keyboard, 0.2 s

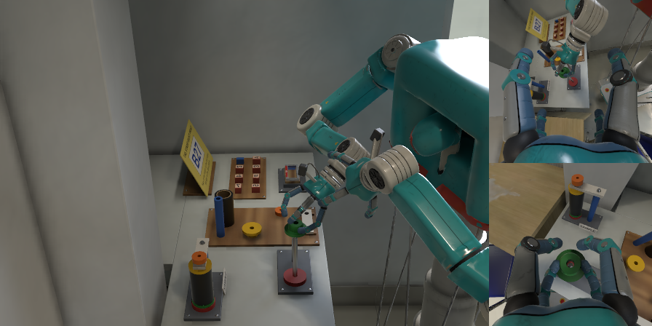R 83 898 1221, -71 62 -33, 11 56 82, 43, tips 0 -25 121, 21 0 120, 0 31 123, -31 0 123. L 196 715 1090, -21 63 75, 84 -27 46, 126, tips 0 73 123, 73 0 123, 0 -73 123, -73 0 123. Base. Camera 1091, -2 51 86, 100 4 0

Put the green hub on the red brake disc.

R> f10 x15
